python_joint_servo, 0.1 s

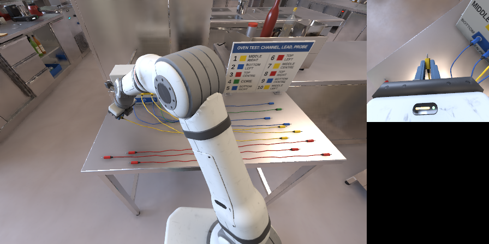R joints -44 29 94 21 29 -35, 513 488 94, 22 45 -86, 89 -45 0, 12. Torso joints 438. Base. Head 3 46. Camera 4 154 591, 70 4 -72, 5 -100 0
arm.servo_j([-0.764, 0.511, 1.642, 0.360, 0.511, -0.615])
arm.gripper.move(0.012)
torso.move(0.438)
base.move(0.000, 0.000, 0.000)
head.move(0.053, 0.798)

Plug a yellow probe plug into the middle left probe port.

arm.servo_j([-0.773, 0.509, 1.614, 0.174, 0.500, -0.289])
arm.gripper.move(0.000)
